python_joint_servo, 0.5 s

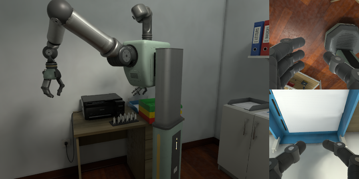R joints 95 79 -119 95 -48 -18 40, 525 -569 171, 36 -20 -91, 47 88 -1, 27, tips 0 -23 145, 23 103 129, 0 22 146, -23 102 130. L joints -1 121 -4 122 -69 23 -145, 376 466 371, -1 0 -100, 0 -100 0, 31, tips 0 25 145, 23 -23 146, 0 -24 147, -23 -23 146. Torso joints 818. Base. Camera -594 919 582, 62 -76 -19, -78 -63 -1
right.servo_j([1.654, 1.385, -2.076, 1.665, -0.833, -0.313, 0.702])
right.gripper.move(0.027)
right.move_thumb(0.000, -0.023, 0.145)
right.move_index(0.023, 0.103, 0.129)
right.move_middle(0.000, 0.022, 0.146)
right.move_ring(-0.023, 0.102, 0.130)
left.servo_j([-0.016, 2.113, -0.075, 2.125, -1.197, 0.409, -2.526])
left.gripper.move(0.031)
left.move_thumb(0.000, 0.025, 0.145)
left.move_index(0.023, -0.023, 0.146)
left.move_middle(0.000, -0.024, 0.147)
left.move_ring(-0.023, -0.023, 0.146)
torso.move(0.818)
base.move(0.000, 0.000, 0.000)

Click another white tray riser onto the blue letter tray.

right.servo_j([1.711, 1.235, -2.049, 1.935, -1.140, -0.418, 1.117])
right.move_thumb(0.000, -0.023, 0.144)
right.move_index(0.023, 0.102, 0.130)
right.move_ring(-0.023, 0.102, 0.129)
left.servo_j([-0.013, 2.114, -0.077, 2.125, -1.196, 0.411, -2.526])
left.gripper.move(0.030)
torso.move(0.817)
